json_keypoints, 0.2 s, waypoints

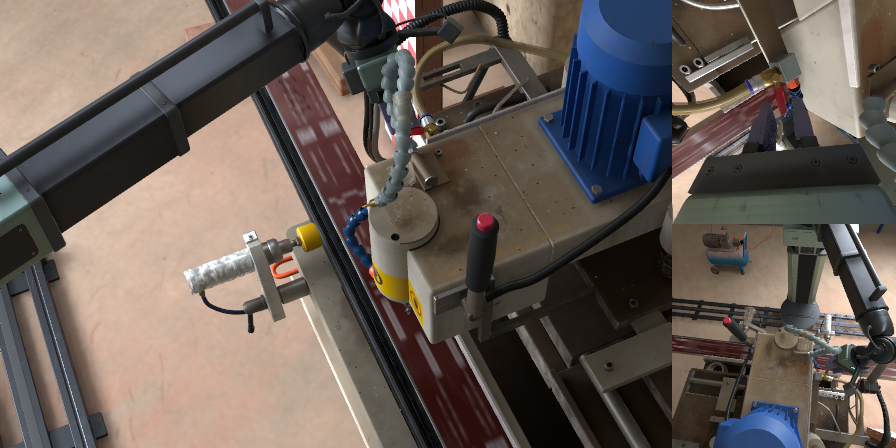R 757 129 1163, 12 -49 -86, -24 -86 45, 23. Base. Camera 414 -734 2308, 15 54 -83, 93 -37 -8
{"arm": {"points": [742.5, 187.8, 1266.6, 762.2, 147.3, 1153.3, 752.0, 110.6, 1172.8]}, "base": [0.0, 0.0, 0.000]}

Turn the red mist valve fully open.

{"arm": {"points": [751.0, 188.9, 1266.5, 771.3, 148.4, 1153.3, 761.2, 111.6, 1172.8]}, "base": [0.0, -0.5, 0.000]}
